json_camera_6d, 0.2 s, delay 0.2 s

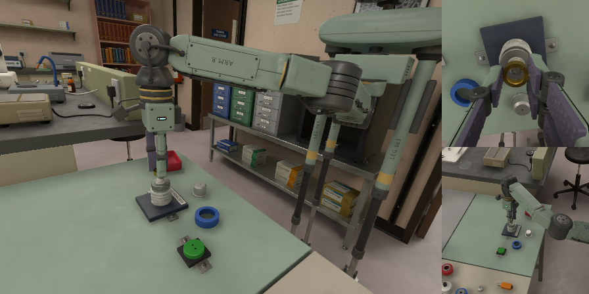R -139 43 492, -6 93 36, -44 -35 83, 26. Camera 333, 6 -93 -36
{"arm": {"position": [-0.139, 0.043, 0.492], "rotation": [-0.894, 0.112, -0.433, -0.444, -0.348, 0.826], "gripper": 0.026}}

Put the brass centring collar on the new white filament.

{"arm": {"position": [-0.139, 0.050, 0.496], "rotation": [-0.894, 0.110, -0.434, -0.443, -0.349, 0.825], "gripper": 0.000}}
